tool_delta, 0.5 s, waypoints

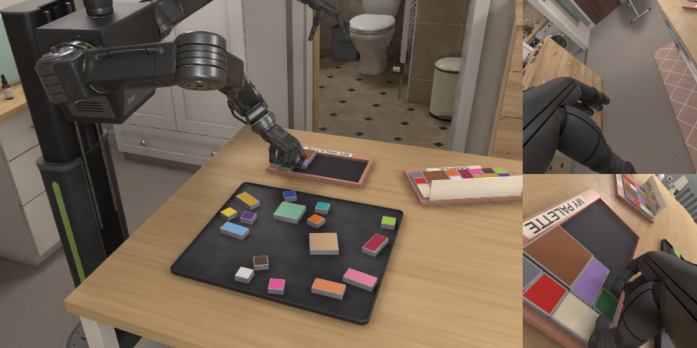R 34 632 1111, 0 100 0, 91 0 -41, 18, tips 14 18 90, 14 60 92, 5 38 53, -9 36 47, -18 35 42. L 170 405 1447, 0 100 0, -100 0 3, 81, tips 13 10 103, 18 -89 104, 3 -90 105, -11 -90 102, -24 -88 86. Base. Camera 1496, -2 50 86, 100 5 0

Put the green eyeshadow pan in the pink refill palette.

R497502486500500501503t500496501i500499500m500500501r500500500l500500500 L500500500 B500500500
